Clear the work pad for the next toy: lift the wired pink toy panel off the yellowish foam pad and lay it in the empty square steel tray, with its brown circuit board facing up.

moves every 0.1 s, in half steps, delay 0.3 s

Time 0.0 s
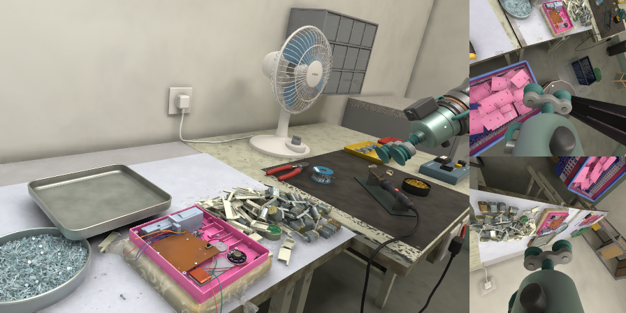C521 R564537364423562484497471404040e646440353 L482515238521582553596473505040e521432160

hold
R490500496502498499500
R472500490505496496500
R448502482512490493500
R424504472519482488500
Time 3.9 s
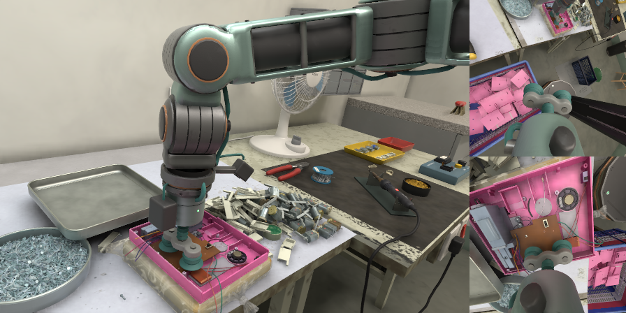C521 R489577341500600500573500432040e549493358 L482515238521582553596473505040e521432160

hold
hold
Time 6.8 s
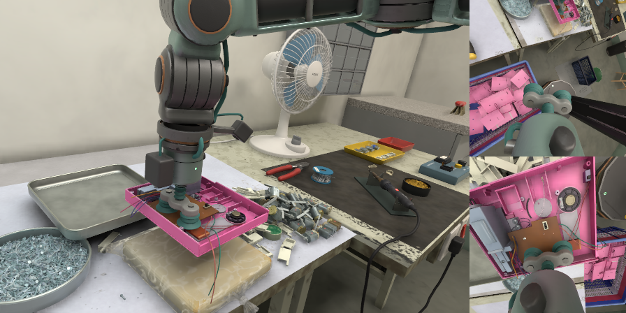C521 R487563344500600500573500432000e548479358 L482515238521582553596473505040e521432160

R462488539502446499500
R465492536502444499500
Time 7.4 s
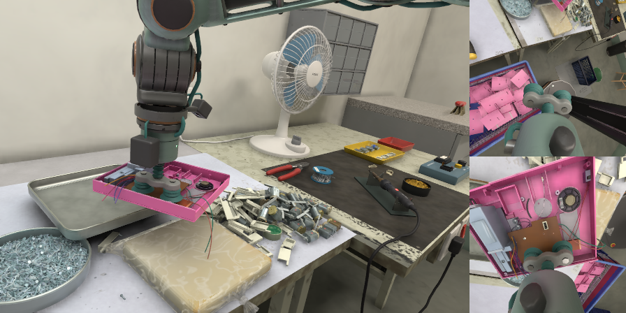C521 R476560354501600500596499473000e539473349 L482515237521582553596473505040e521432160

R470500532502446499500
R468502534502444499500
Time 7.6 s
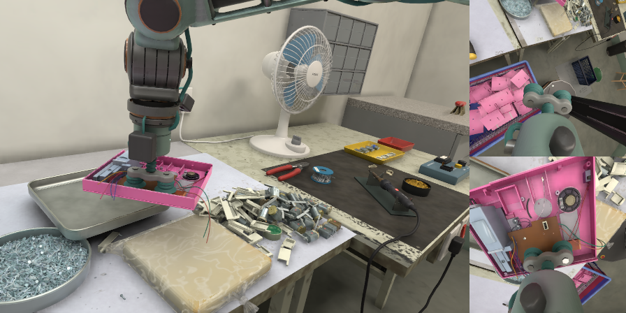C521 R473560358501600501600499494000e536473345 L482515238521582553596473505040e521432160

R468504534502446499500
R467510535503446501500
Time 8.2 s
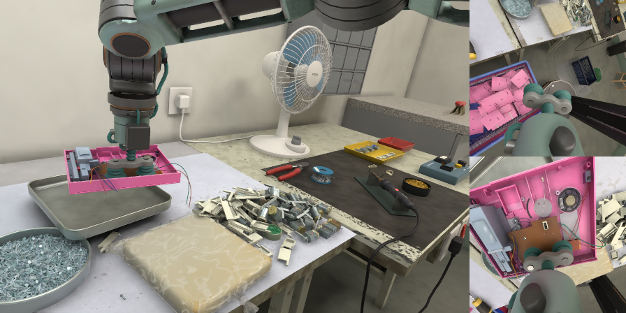C521 R463561368500600501584499554000e525483330 L482515237521582553596473505040e521432160

R501516502
hold
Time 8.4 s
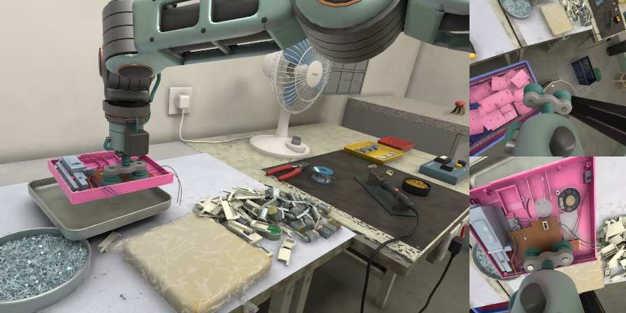C521 R460566371500600501572499570000e524492328 L482515237521582553596473505040e521432160

hold
hold
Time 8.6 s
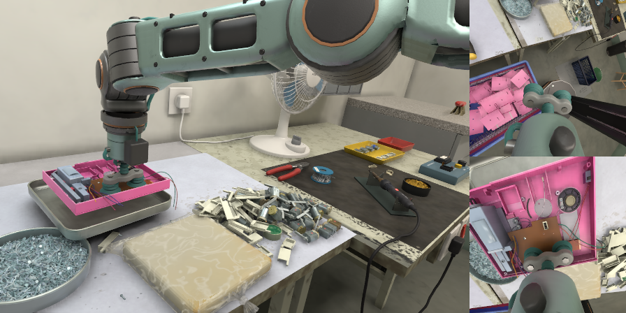C521 R460569371500600501568499573000e524496328 L481515238521582553596473505040e521432160

hold
R500498500503500501500
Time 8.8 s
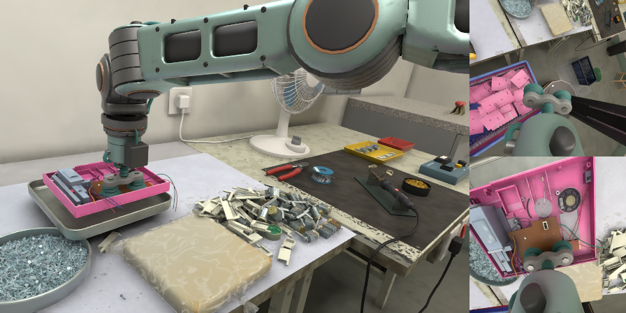C521 R459570371500600501568499573000e525497328 L482515237521582553596473505040e521432160

R500502500
R499506498504500499500
R497514499
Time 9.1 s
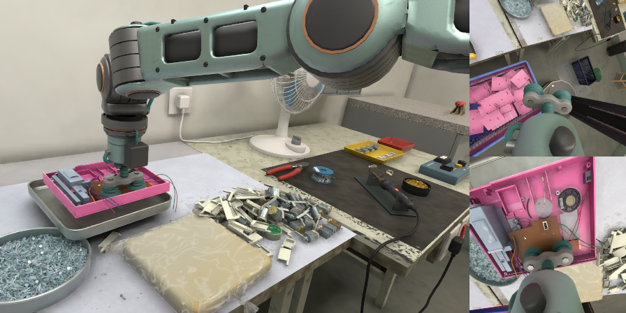C521 R459570371500600501568499573000e525497328 L482515238521582553596473505040e521432160

R496522500506500498500
R498524501
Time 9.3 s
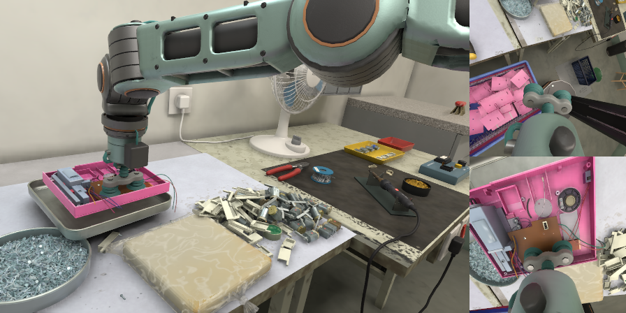C521 R459570371499600502568499573000e524496328 L482515238521582553596473505040e521432160

R500520500
R501514502e503506503
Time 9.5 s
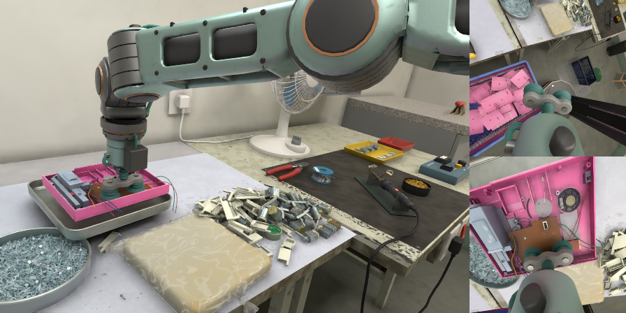C521 R459571371500600503568498573000e525499327 L482515238521582553596473505040e521432160

R501512502e504502505
R500510500e503504501
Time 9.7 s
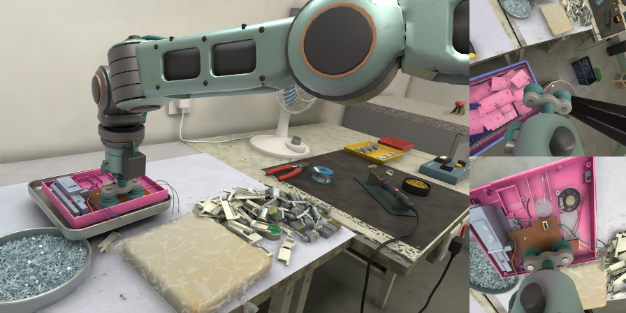C521 R459574371501600504568497573000e525502326 L482515238521582553596473505040e521432160

R500508500e503506501
R500508500e502506499
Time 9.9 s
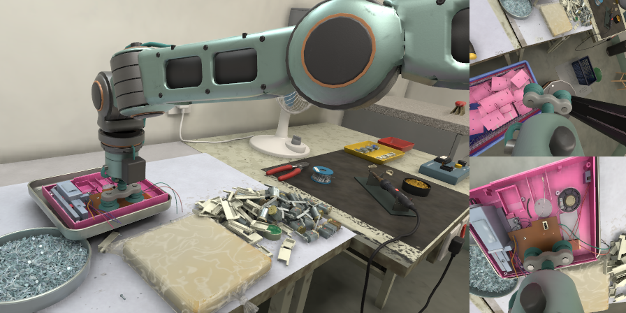C521 R459576371500600504568497573000e525503327 L482515238521582553596473505040e521432160

Re499504498
hold
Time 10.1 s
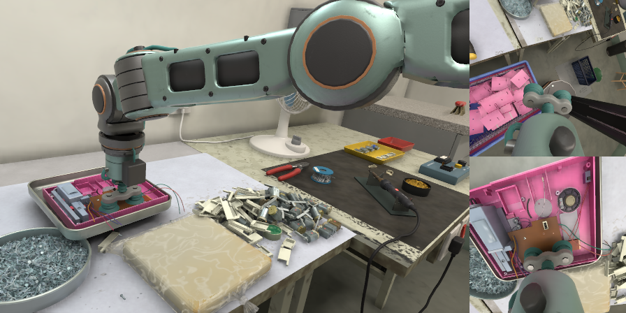C521 R459577371500600504568497573000e526503327 L482514238521582553596473505040e521432160

hold
hold
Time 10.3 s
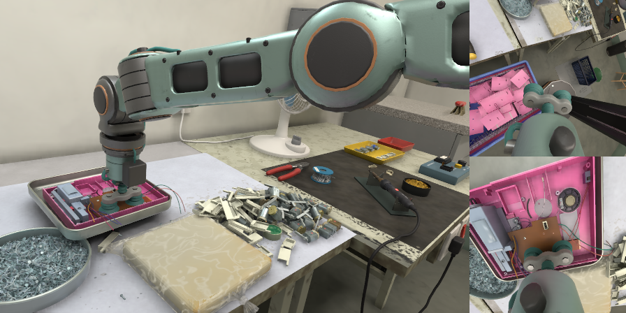C521 R459577371499600503568498573000e526503328 L482514237521582553596473505040e521432160

R500506500504500499530
hold
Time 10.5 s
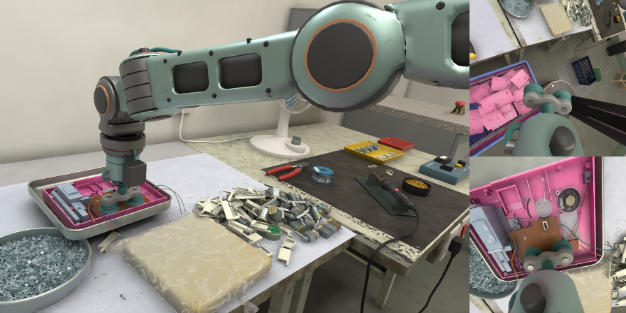C521 R459577371499600503568499573000e526503328 L482515237521582553596473505040e521432160

hold
hold
hold
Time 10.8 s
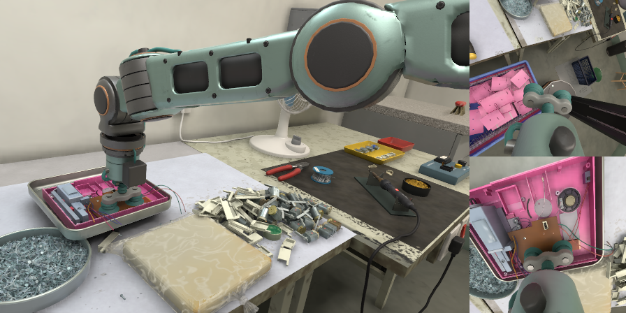C521 R459578371499600503568499573000e526503328 L482515237521582553596473505040e521432160

hold
hold
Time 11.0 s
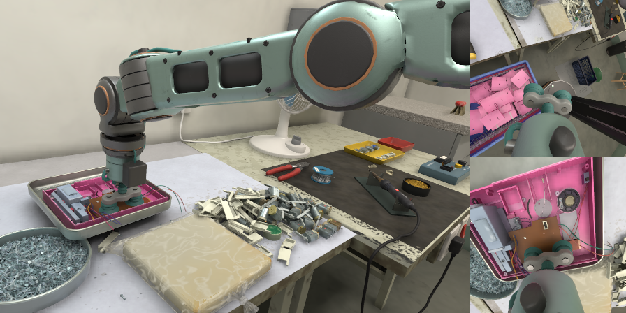C521 R459578371499600503568498573040e526503328 L482515237521582553596473505040e521432160

R500500500
R500492500e495472504
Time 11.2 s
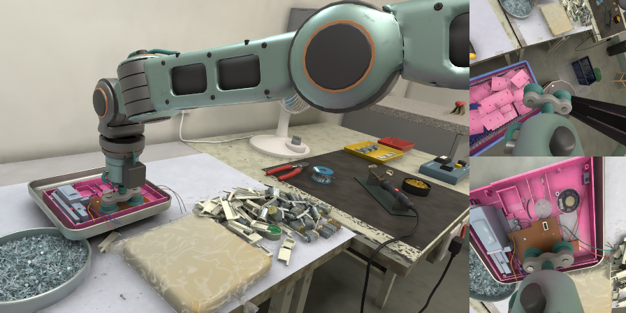C521 R459578371500600504568497573040e526503328 L482515238521582553596473505040e521432160

R502480499e491444510
R504460499501500502500e490410513
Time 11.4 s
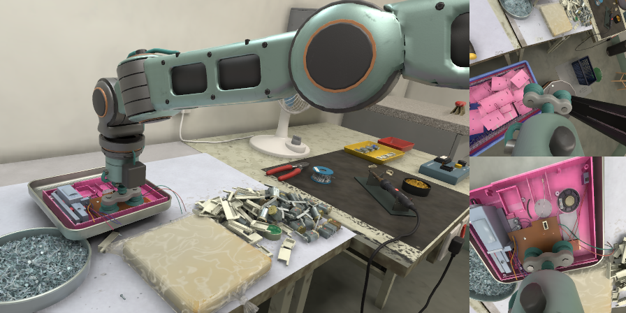C521 R459578371500600504568497573040e526503328 L482515238521582553596473505040e521432160

R509438494505500507500
R518424491508500514500
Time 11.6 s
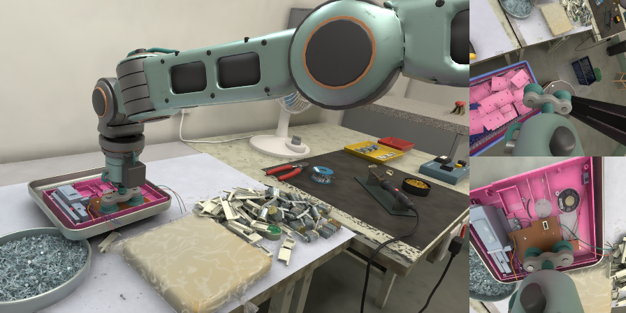C521 R459577371500600504568497573040e526501328 L482515238521582553596473505040e521432160

R529424482508500520500
R542428475510500524500
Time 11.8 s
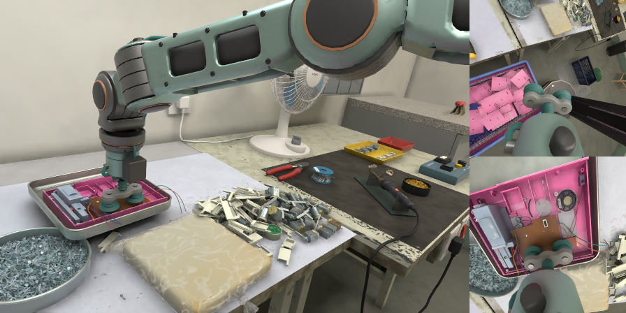C521 R459574371499600504568497573040e525492330 L481515238521582553596473505040e521432160

R554432468513500527500
R557442464512500525500
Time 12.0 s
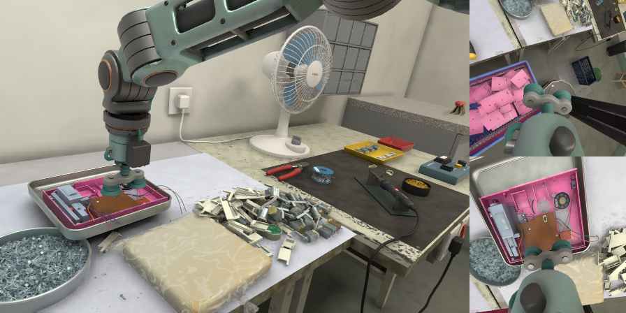C521 R460566370494600507568499573040e526475333 L481515238521582553596473505040e521432160

R547460468507498517500
R530480479503498507500
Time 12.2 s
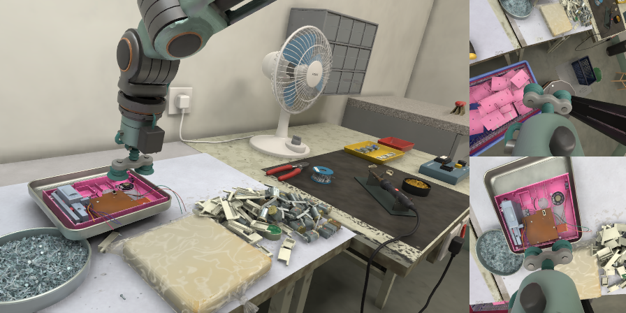C521 R465558368484598511568503573040e533460338 L482515238521582553596473504040e521432160

R513494490
R501500497500500500500
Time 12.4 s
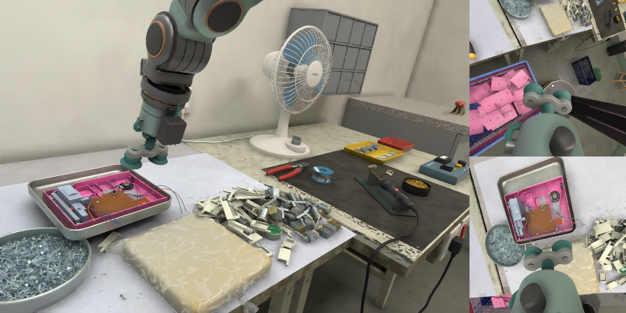C521 R471551364474595516568506573040e541448342 L482515238521582553596473504040e521432160

hold
hold
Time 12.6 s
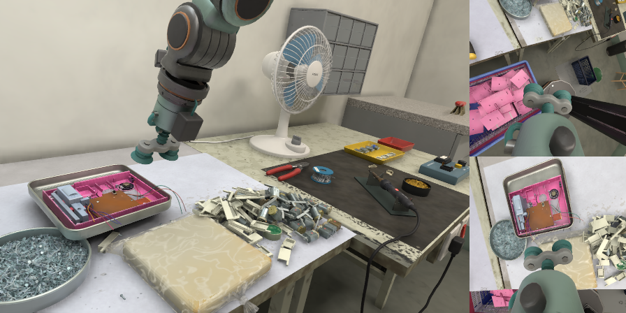C521 R475548362470594517567508574040e545444344 L482514237521582553596473504040e521432160

hold
R502500499
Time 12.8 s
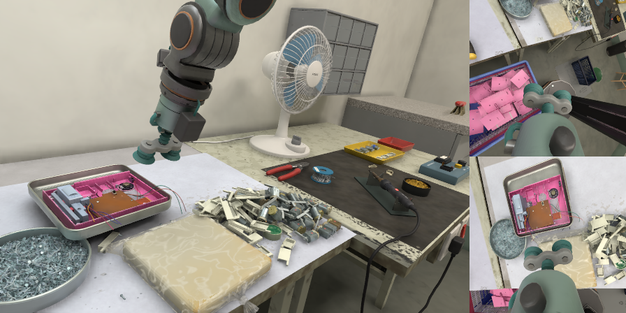C521 R475548361470594517567508574040e546444344 L482515238521582553596473505040e521432160

hold
hold
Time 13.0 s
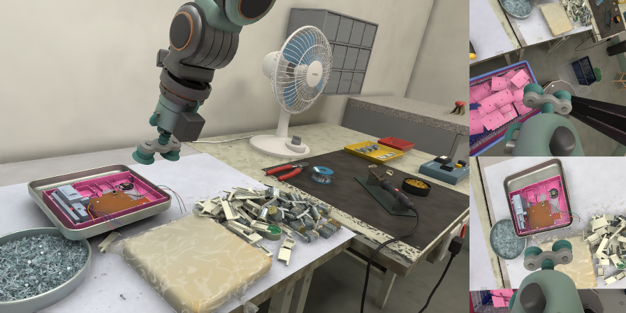C521 R475548361470594517567508574040e546444344 L482515238521582553596473505040e521432160

hold
hold
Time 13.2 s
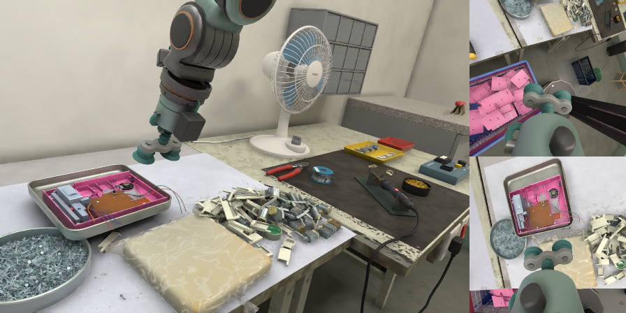C521 R475548361470594517567508574040e546444344 L482515238521582553596473505040e521432160

hold
hold
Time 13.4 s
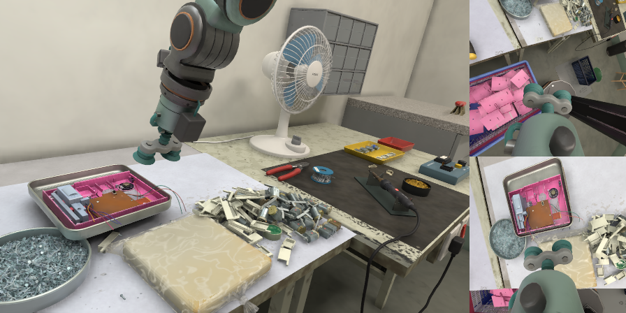C521 R475548361470594517567508574040e546444344 L482515238521582553596473505040e521432160

hold
hold
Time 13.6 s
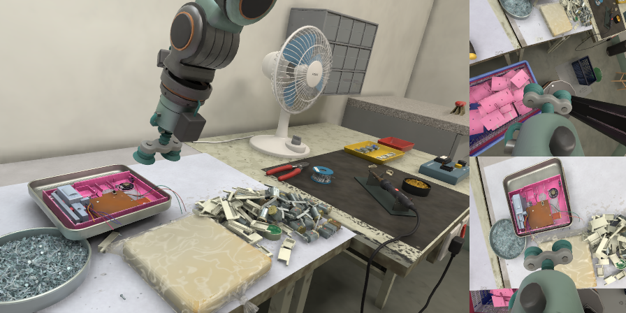C521 R475548361470594517567508574040e546444344 L482515238521582553596473505040e521432160

hold
hold
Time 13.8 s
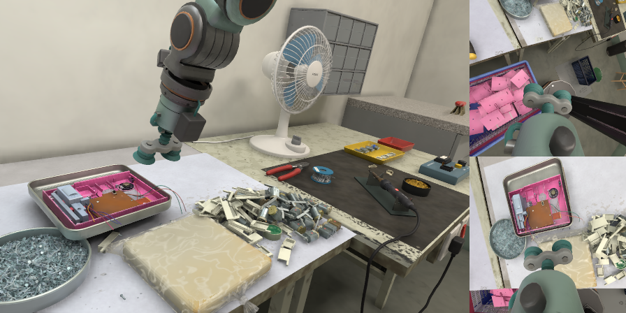C521 R475548361470594517567508574040e546444344 L482515238521582553596473505040e521432160

done
